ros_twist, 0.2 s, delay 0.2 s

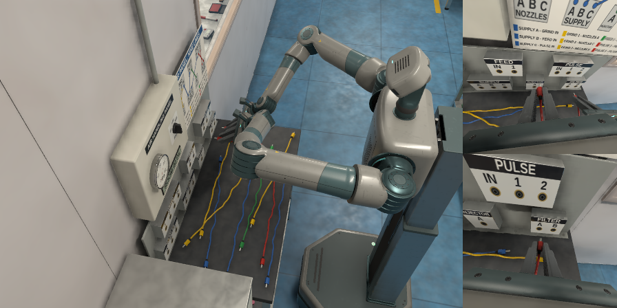R 718 -307 106, 70 -5 -71, -7 -100 0, 15. L 693 -111 240, 71 -18 -69, 1 -97 26, 16. Base. Camera 325 1038 1515, 18 -63 -75, -97 -23 -4

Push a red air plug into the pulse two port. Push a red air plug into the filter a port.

right_twist: {linear: {x: 0.026, y: 0.000, z: -0.007}, angular: {x: -0.01, y: -0.03, z: 0.02}}
right_gripper: {position: 0.000}
left_twist: {linear: {x: 0.000, y: 0.000, z: 0.000}, angular: {x: 0.00, y: 0.00, z: 0.00}}
left_gripper: {position: 0.000}
cmd_vel: {linear: {x: 0.000, y: 0.000}, angular: {z: 0.00}}
